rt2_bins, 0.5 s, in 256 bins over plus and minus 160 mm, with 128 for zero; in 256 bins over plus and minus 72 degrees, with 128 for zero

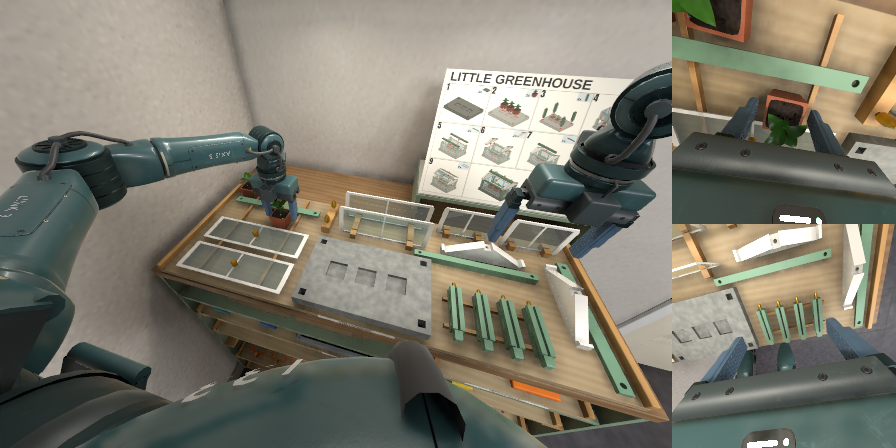R 437 -216 209, 1 0 -100, 0 -100 0, 110. L 542 306 50, 0 0 -100, -5 -100 0, 68. Base. Camera 108 22 490, 69 20 -70, 27 -96 0

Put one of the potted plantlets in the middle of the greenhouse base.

0 128 128 128 128 128 128 0 128 128 123 128 128 128 189 128 128 128
